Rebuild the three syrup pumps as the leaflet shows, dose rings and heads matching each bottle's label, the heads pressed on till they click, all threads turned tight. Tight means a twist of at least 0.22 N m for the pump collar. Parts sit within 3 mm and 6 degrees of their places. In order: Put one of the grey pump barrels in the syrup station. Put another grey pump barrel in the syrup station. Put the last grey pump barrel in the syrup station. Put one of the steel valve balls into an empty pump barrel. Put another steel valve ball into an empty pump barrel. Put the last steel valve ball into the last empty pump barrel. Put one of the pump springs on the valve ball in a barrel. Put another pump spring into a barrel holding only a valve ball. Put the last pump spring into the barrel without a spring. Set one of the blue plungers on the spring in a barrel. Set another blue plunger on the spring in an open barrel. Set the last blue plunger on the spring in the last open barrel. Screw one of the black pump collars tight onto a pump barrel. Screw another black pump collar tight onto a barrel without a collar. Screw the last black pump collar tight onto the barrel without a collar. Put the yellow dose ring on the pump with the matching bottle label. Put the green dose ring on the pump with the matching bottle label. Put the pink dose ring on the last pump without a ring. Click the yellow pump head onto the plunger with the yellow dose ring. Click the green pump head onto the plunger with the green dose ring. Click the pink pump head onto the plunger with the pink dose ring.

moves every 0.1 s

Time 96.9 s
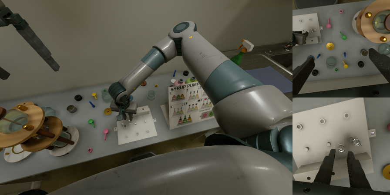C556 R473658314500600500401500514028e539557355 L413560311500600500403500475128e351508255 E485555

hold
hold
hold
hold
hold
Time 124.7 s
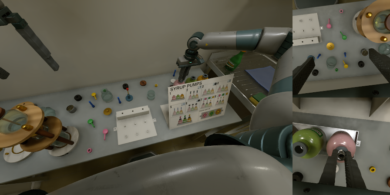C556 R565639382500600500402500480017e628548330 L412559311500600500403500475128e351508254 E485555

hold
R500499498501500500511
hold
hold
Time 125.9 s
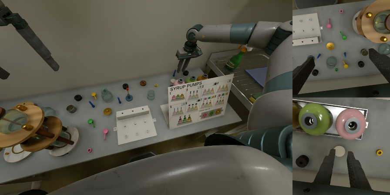C556 R565637402499600505402500480028e622547335 L412559311500600500403500475128e351508254 E485555

R502515568506501501500
R503518566506500501500
R503521558506500501500
R502523547506500500500
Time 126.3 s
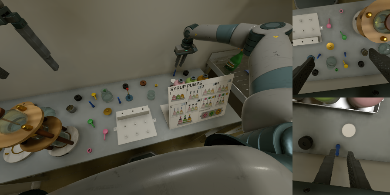C556 R566643423497599510402499480028e609552343 L412559311500600500403500475128e351507254 E485555

R501524531
R501524516
R501517506502500500500
hold
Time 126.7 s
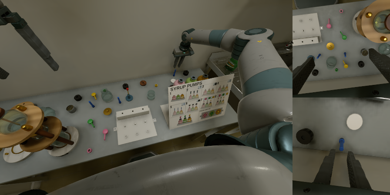C556 R567650430497599513402500480028e603558346 L412559311500600500403500475128e351507254 E485555

hold
hold
hold
R499513499
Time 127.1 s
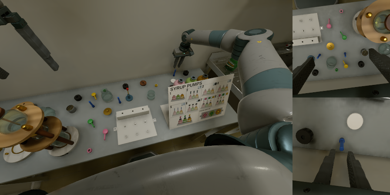C556 R567651430497599513402500480028e603558346 L412559311500600500403500475128e351507254 E485555

R499526500
R499533500
R500531500
R500525499
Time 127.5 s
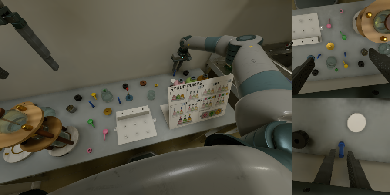C556 R567660430497599513402500480028e600564347 L412559311500600500403500475128e351507254 E485555

R500518498
R500510498
hold
hold
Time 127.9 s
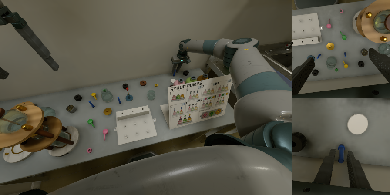C556 R567665430497599513402500480028e599567347 L412559311500600500403500475128e351507254 E485555

hold
R500499499500500500472
hold
hold
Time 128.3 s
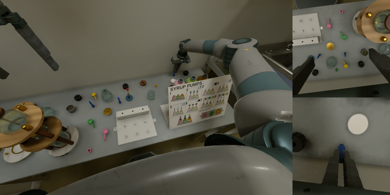C556 R567665430497599513402500480011e599567347 L412559311500600500403500475128e351507254 E485555

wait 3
R501486496
R503473493e510483497
R509460484e524473491
R514454473e534468486
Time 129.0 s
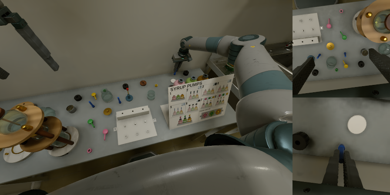C556 R568659428497599514402500480011e603562346 L412559311500600500403500475128e351507254 E485555

R519452465
R521453461
R522454459
R522456458
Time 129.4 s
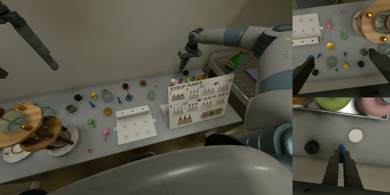C556 R574642416497599514402500480011e619551337 L412559311500600500403500475128e351507254 E485555

R522456458
R522456457
R523457457
R523460457
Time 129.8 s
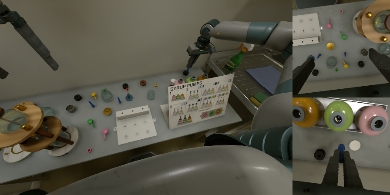C556 R581628402497599514402500480011e633545325 L412559311500600500403500475128e351507254 E485555

R521467460e528493469
R518477465e522495474
R512493476
R507507486
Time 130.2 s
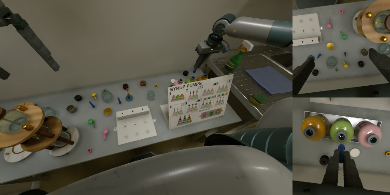C555 R588620391497599514402500480011e642545315 L412560311500600500403500475128e350508255 E485555

R502510494500500500500
hold
hold
R500499499
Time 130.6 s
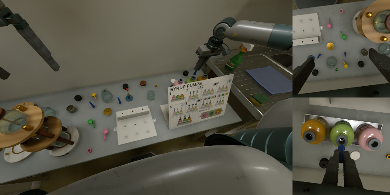C556 R588623389497599514402500480011e643546313 L412560311500600500403500475128e350508254 E485555

hold
hold
R500508496
R501517494
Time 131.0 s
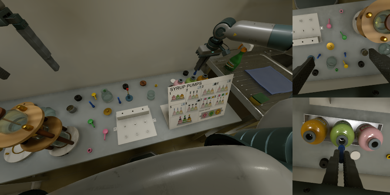C556 R588624390497599514402500480011e643546313 L412560311500600500403500475128e350508255 E485555

R501521494
R500519496
R500515497
R500511498
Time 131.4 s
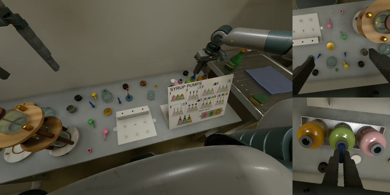C556 R589631388497599514402500480011e643548313 L412560311500600500403500475128e350508255 E485555

hold
R500507499
R500506499
hold
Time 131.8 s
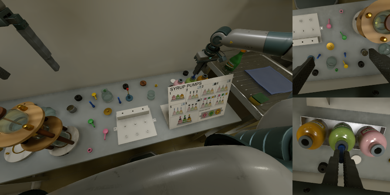C555 R589631389497599514402500480011e643548314 L412560311500600500403500475128e351508255 E485555

hold
hold
R500509499
R500513499
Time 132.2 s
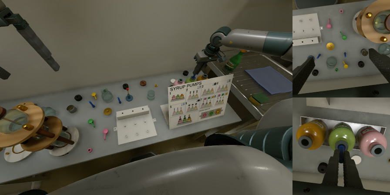C555 R589632389497599514402500480011e643549314 L412560311500600500403500475128e351508255 E485555

R500517499
R500518499
R500518499
R500517499
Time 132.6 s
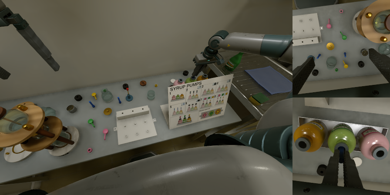C555 R589636389497599514402500480011e643550315 L412560311500600500403500475128e351508255 E485555

hold
hold
hold
R500504499
R500501499500500500516
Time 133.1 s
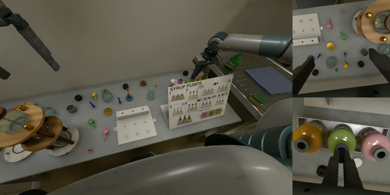C555 R589637389497599514402500480011e642550315 L412560311500600500403500475128e351508255 E485555

R500500499
hold
hold
R500494498
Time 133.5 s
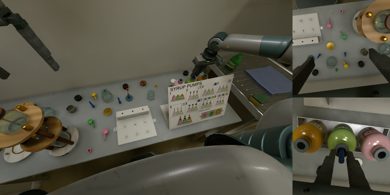C556 R589637388497599514402500480027e642550314 L412559311500600500403500475128e350508254 E485555

R500480498
R497465498500500500503e499487500
R481462495499500500500
R463469490
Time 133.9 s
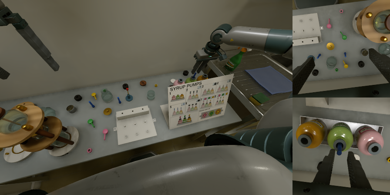C555 R586627388497599514402500480030e642547314 L412559311500600500403500475128e350508255 E485555

R447483486498500500500
R439494484498500499500
R436503483498500499500e468492534
R435507483498500500500e463492536
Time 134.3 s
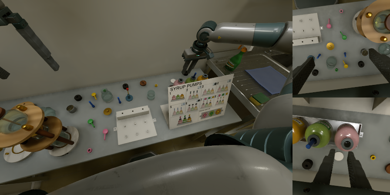C556 R566626383498599512402501480030e635544322 L412559311500600500403500475128e351508254 E485555

R435509482498500500500
R435509482498500500500
R434509483498500500500
R434508483
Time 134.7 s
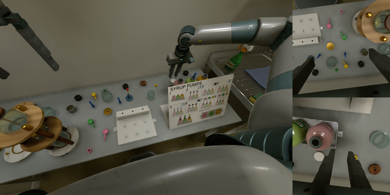C556 R543629378499600509402501480030e621542335 L412559311500600500403500475128e351508254 E485555

R435509483498500500500e449500533
R435509483e446500531
R435509483498500500500e444501529
R435509483e443503526
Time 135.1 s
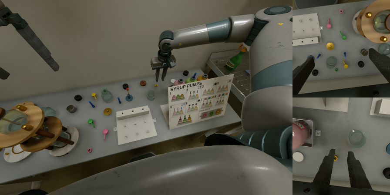C556 R521632372499600507402501480030e604542345 L412559311500600500403500475128e351508254 E485555

R435508483498500501500e439506524
R435509483498500500500e438506521
R435509483498500500500e437507518
R435509483e436510515
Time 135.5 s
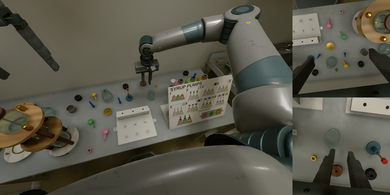C556 R499636367500600505402501481030e583544353 L412560311500600500403500475128e351508254 E485555

R435508483498499501500e437511511
R436509483e435512508
R436509483498500500500e436510504
R436509483
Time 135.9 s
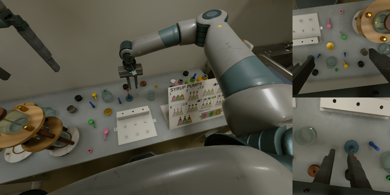C556 R477640362500600502402501480030e561547356 L412560311500600500403500475128e351508254 E485555

R437511483499500500500
R438512484499500501500
R446515485499500501500
R456519487499500501500
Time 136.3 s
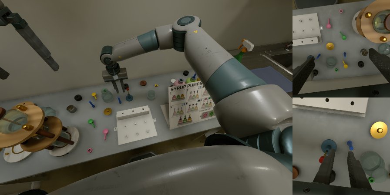C556 R456644357500600501402501480030e540552355 L413559311500600500403500475128e351507254 E485555

R472521492
R485522496
R496516499
hold
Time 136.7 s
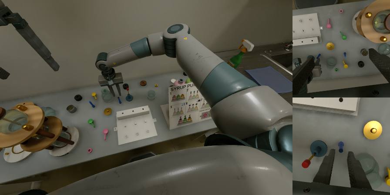C556 R451651356500600500402500480030e532557354 L413559311500600500403500475128e352507254 E485555

hold
R501499499500500500500
hold
hold
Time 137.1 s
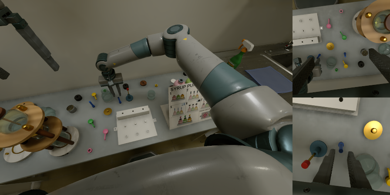C556 R450651356500600500402500480030e532558354 L413559311500600500403500475128e351507254 E485555

R501513499
R501526499
R501533499
R501530500
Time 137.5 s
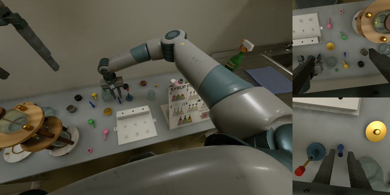C556 R450658355500600500402500480030e531562353 L413559311500600500403500475128e351507254 E485555

R501524500
R501518499
R501510499
hold
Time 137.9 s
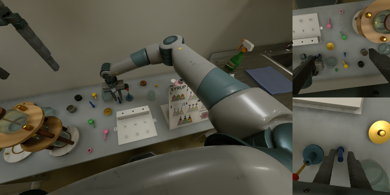C556 R450665356500600500402500480030e530567352 L413559311500600500403500475128e351507254 E485555

hold
hold
R501499499500500500471
hold
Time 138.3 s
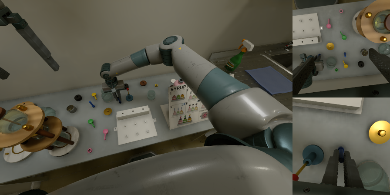C556 R450665356500600500402500480011e530567352 L413559311500600500403500475128e351507254 E485555

hold
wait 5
R503499500
hold
hold
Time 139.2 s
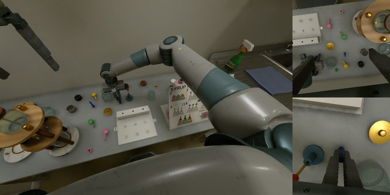C556 R451665356500600500402500480011e530567352 L413559311500600500403500475128e351507254 E485555

hold
hold
R506486499
R513473499
R528463499e529472509
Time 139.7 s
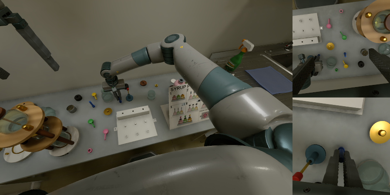C556 R452662356500600500402500480011e532565353 L413559311500600500403500475128e352507254 E485555

R544462498e542471510
R555465498e553471510 Le500501502
R561468498e558474507 Le500502501
R563472497e559477504
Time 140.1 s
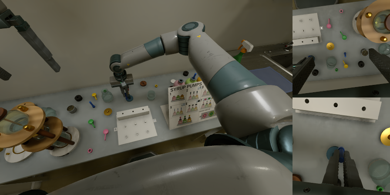C556 R468651355500600501402500480011e549555357 L413560311500600500403500475128e351508254 E485555

R563471497
R563472497
R564472497
R564472498
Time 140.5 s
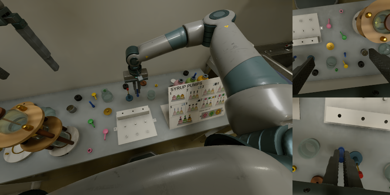C556 R489641355500600501402500480011e570547356 L412559311500600500403500475128e351507254 E485555

R564472498
R564473498e564481482
R564473497
R563473498
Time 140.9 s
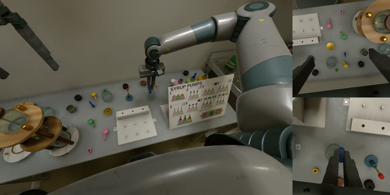C556 R511631354500600501402500480011e593540350 L412559311500600500403500475128e351507254 E485555

R563473500
R564475505
R564478508e556494467
R564480513e554497465
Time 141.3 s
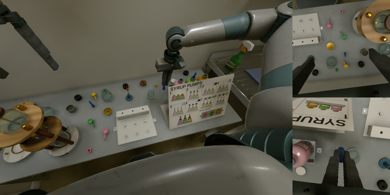C556 R529623355500600500402500480011e614537339 L412559311500600500403500475128e351507254 E485555

R563482517e549500465
R562484522e542503467
R561486526e536503469
R560488529
